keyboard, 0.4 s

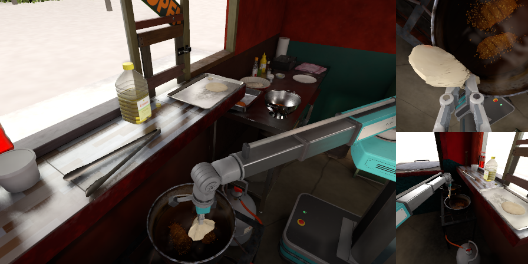R 7 663 441, -7 100 -1, -17 0 99, 6. Camera 1628, 0 57 82, 100 0 0

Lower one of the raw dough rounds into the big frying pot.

> f39 z2
